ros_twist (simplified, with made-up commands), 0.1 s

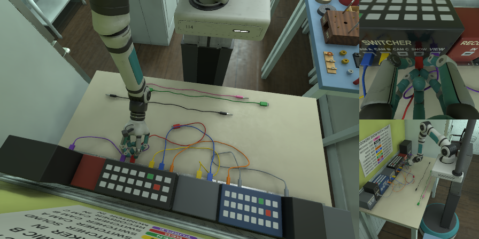R 606 -210 60, 80 -2 -60, -49 -60 -63, 22, tips 0 -28 146, 27 -9 147, 5 7 145, 12 -17 93, -7 -2 145. Base. Camera 707 59 735, -39 -15 -91, -22 97 -7

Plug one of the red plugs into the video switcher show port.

twist: {linear: {x: -0.045, y: 0.002, z: 0.002}, angular: {x: 0.00, y: 0.00, z: 0.00}}
gripper: {position: 0.007}
thumb: {thumb_x: 0.000, thumb_y: 0.000, thumb_z: 0.000}
index: {index_x: 0.000, index_y: 0.000, index_z: 0.000}
middle: {middle_x: 0.000, middle_y: 0.000, middle_z: 0.000}
ring: {ring_x: 0.000, ring_y: 0.000, ring_z: 0.000}
little: {little_x: 0.000, little_y: 0.000, little_z: 0.000}
cmd_vel: {linear: {x: 0.000, y: 0.000}, angular: {z: 0.00}}
